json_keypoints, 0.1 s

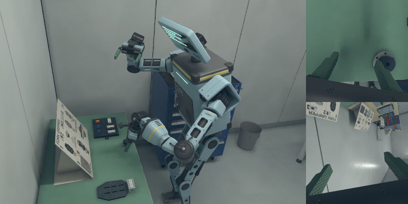R 449 -62 520, 52 81 -28, -85 51 -9, 110. L 486 121 60, 33 -8 -94, -28 -96 -1, 76. Camera 734 1199 1008, -30 -81 -51, -95 31 6
{"right": {"points": [386.7, -158.8, 553.2, 504.2, -95.0, 525.8, 393.3, -28.1, 514.3]}, "left": {"points": [446.3, 130.9, 172.5, 472.3, 74.9, 59.0, 498.8, 167.1, 60.1]}}

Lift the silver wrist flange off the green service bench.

{"right": {"points": [386.5, -158.9, 553.3, 504.0, -95.2, 526.0, 393.1, -28.3, 514.4]}, "left": {"points": [432.2, 98.7, 174.5, 453.4, 41.1, 60.8, 487.1, 130.9, 62.1]}}
